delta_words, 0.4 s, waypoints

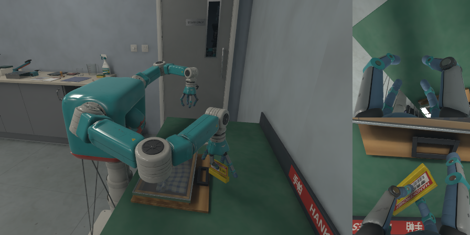R 167 483 642, 11 99 0, 77 -9 63, 0, tips 0 -3 123, 80 0 120, 0 9 123, -82 0 120. L 85 436 1256, -5 100 -2, 99 6 13, 56, tips 0 35 123, 34 0 124, 0 -35 123, -35 0 123. Base. Camera 604, 0 39 92, 100 0 0

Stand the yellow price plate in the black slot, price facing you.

R left 26 down 1 away 47 tipaway 6 cw 32 tipright 5t500515490i500500500m500477484r497500498 L right 0 open 1t500499500i500500500m500500500r500500500 B500500500
